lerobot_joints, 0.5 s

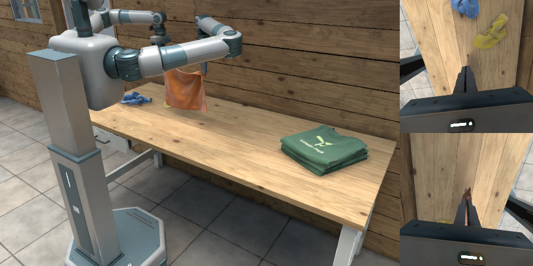R joints 97 40 -86 101 97 -97 -29, 609 -214 1131, 0 0 -100, -100 0 0, 6. L joints 104 26 -96 97 102 -89 -20, 609 91 1132, 0 0 -100, 100 0 0, 3. Torso joints 786. Base. Camera -758 -1207 1648, 70 53 -47, 59 -81 -3
{"right_j1.pos": 97.0, "right_j2.pos": 40.2, "right_j3.pos": -85.9, "right_j4.pos": 101.1, "right_j5.pos": 96.7, "right_j6.pos": -97.3, "right_j7.pos": -28.7, "right_grip.pos": 5, "left_j1.pos": 103.6, "left_j2.pos": 26.0, "left_j3.pos": -95.6, "left_j4.pos": 96.9, "left_j5.pos": 102.2, "left_j6.pos": -88.8, "left_j7.pos": -19.8, "left_grip.pos": 2, "t1.pos": 785.9, "forward.pos": 0.0, "left.pos": 0.0, "turn_left.pos": 0.0}

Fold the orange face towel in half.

{"right_j1.pos": 97.0, "right_j2.pos": 40.3, "right_j3.pos": -85.9, "right_j4.pos": 101.2, "right_j5.pos": 96.6, "right_j6.pos": -97.3, "right_j7.pos": -28.7, "right_grip.pos": 6, "left_j1.pos": 103.6, "left_j2.pos": 26.0, "left_j3.pos": -95.6, "left_j4.pos": 96.9, "left_j5.pos": 102.2, "left_j6.pos": -88.8, "left_j7.pos": -20.0, "left_grip.pos": 1, "t1.pos": 785.9, "forward.pos": 0.0, "left.pos": 0.0, "turn_left.pos": 0.0}
